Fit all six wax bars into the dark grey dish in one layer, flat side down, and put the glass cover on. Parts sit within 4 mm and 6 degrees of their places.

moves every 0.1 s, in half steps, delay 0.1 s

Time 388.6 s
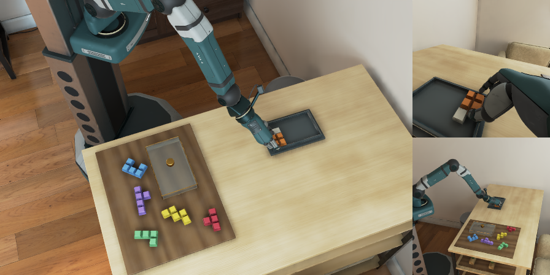C559 R553831453552583517530500405030t515516625i515577626m506543574e473717501

R461470455498504510500t500506500i500495500
R444482429498506514500t500506500i500494500
R432492412498508516500t500506500
R424498404498508518500t500504499i500495499m500500499
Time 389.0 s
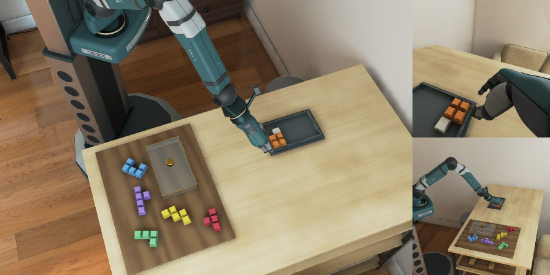C559 R546825444548587514528501404020t515522625i515570626m506543574e467712498

R420500402496506518500i500498499m500500501
R420500400496504518500
R422498400498504518500
R420498400498504518500
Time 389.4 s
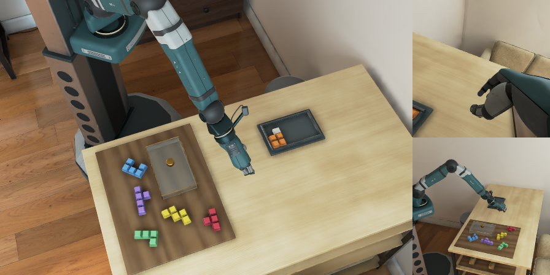C559 R529825423537592511523502403013t515526624i516566625m506543574e460713490

R420498400498502518500
R420498400498500518500
R422498402496498516500
R428500412496496516500
